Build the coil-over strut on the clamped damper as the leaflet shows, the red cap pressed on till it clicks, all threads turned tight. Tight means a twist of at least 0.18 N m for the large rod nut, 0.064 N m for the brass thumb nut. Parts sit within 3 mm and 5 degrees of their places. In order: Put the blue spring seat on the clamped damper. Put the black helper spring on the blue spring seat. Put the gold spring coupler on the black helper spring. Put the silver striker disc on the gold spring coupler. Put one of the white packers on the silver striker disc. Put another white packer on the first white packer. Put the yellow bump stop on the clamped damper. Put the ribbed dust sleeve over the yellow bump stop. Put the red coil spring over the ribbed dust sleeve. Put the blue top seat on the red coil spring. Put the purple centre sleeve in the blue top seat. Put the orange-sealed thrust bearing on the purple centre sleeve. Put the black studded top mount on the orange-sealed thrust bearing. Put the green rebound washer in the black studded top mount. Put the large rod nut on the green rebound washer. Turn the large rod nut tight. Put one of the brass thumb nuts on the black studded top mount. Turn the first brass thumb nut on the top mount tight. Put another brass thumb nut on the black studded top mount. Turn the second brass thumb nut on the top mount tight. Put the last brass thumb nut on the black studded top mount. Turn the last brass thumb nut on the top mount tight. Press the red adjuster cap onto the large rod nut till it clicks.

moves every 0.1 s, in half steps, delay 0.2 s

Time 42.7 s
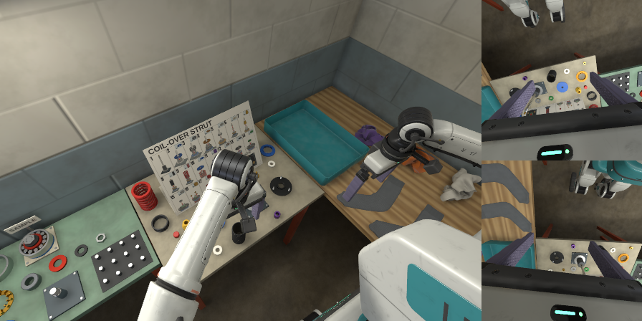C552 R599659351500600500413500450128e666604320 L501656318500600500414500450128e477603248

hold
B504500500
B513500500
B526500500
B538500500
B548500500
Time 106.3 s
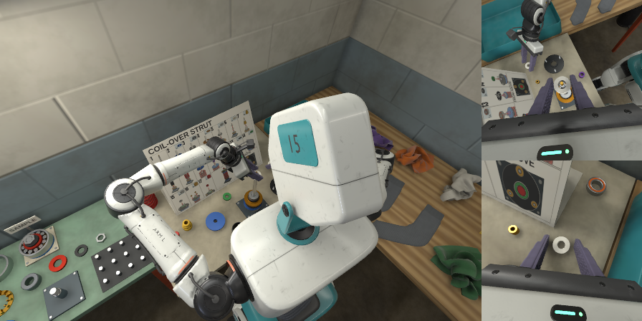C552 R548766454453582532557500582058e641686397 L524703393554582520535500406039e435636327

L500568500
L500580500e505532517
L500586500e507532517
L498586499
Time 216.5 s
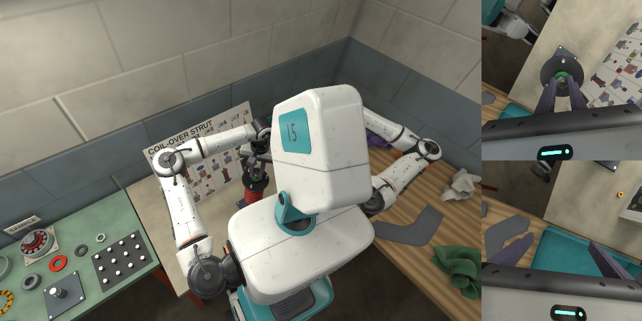C552 R597709427500600500423500564128e659658386 L522705392500600501405500531025e455643358

hold
L500502500500500500512
hold
hold
hold
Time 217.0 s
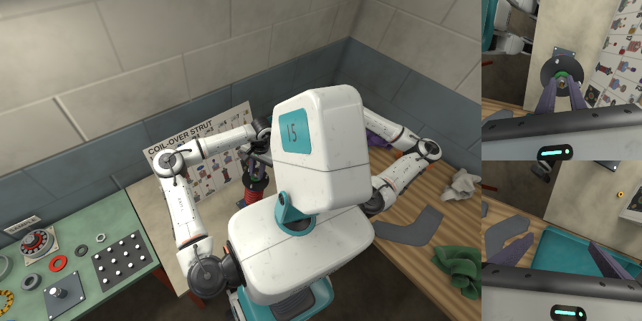C552 R597709427500600500423500564128e659658386 L522705392500600500414500550025e455644358

L500502500500494500500e500492498
L500500500500456500500
L500498500500410500500
L500500500500388500500
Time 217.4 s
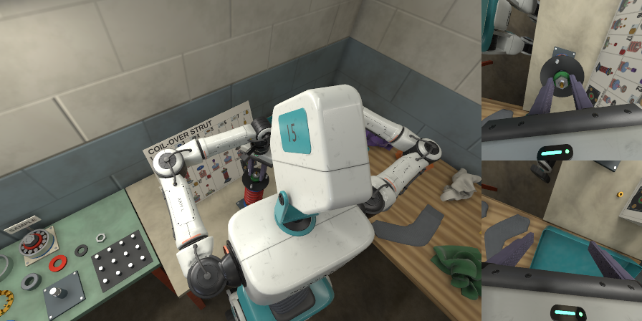C552 R597709427500600500423500564128e659658386 L522705392500600500413500549037e455643358

L500500500500386500500
L500500500498384500500e503478495
L500500500498384500500
L500500500500384500500
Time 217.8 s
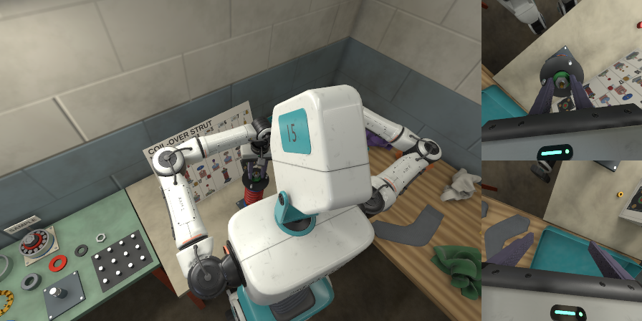C552 R597709427500600500423500564128e659658386 L522705392500600500403500476037e456640357

L500500500500384500500
L500500498500384500500
L500500500500384500500e504472491
L500500500500386500500
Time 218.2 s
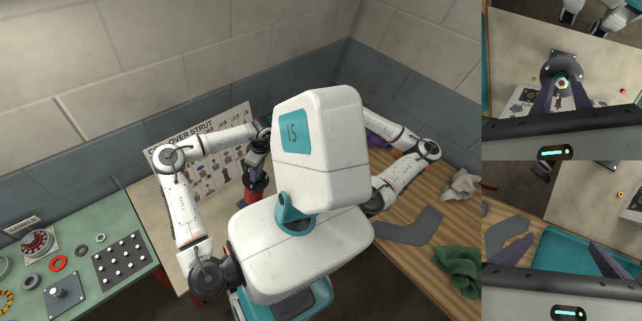C552 R597709427500600500423500564128e659658386 L522705392500600499456499410037e457635356

L500498500500386500500
L500500500500384500500
L500500500500384500500
L500500500500384500500e513466489
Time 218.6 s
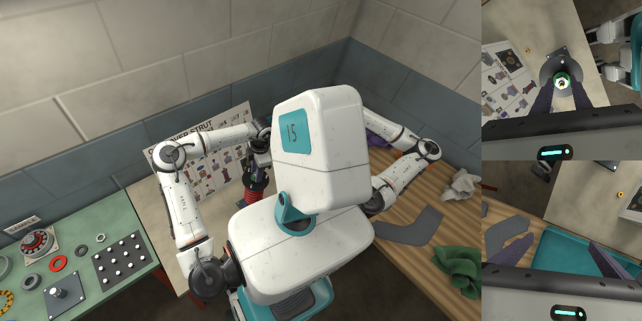C552 R597709427500600500423500564128e659658386 L522705392500600500540500409037e458630354

L500500500500384500500
L500500500500384500500
L500500500500386500500
L500500500500386500500
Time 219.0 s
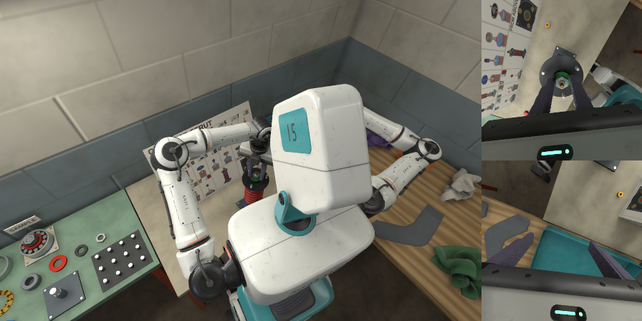C552 R597709427500600500423500564128e659658386 L522705392500600500596500473037e460623352

L500500500500384500500
L500500500500384502500e529462483
L500500500500384502500
L502498500500384500500
